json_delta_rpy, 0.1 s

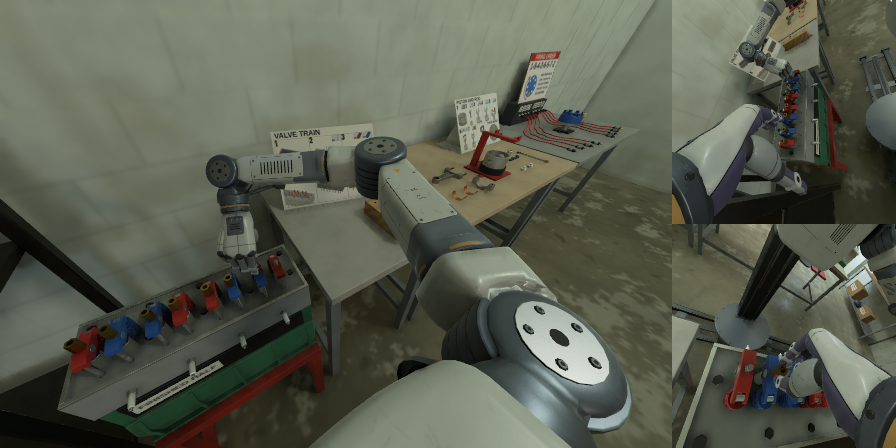R 506 -126 123, 0 0 -100, -88 47 0, 4, tips 14 33 124, 17 59 125, 6 44 66, -10 41 58, -21 40 53. L 410 285 320, 1 0 -100, -34 94 -1, 96, tips 15 12 123, 21 -106 124, 4 -106 125, -13 -107 122, -28 -104 102. Base. Head -40 40. Camera 115 -54 549, 59 -49 -65, -64 -77 0

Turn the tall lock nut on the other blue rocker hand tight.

{"right": {"position": {"x": -0.4, "y": 0.5, "z": -0.1}, "rotation": {"roll": -0.1, "pitch": 0.0, "yaw": -11.4}, "grip": 0.00, "thumb": {"thumb_x": 1.7, "thumb_y": 0.5, "thumb_z": -0.3}, "middle": {"middle_x": 0.0, "middle_y": 0.0, "middle_z": -1.5}, "little": {"little_x": -0.1, "little_y": 0.4, "little_z": -1.0}}}
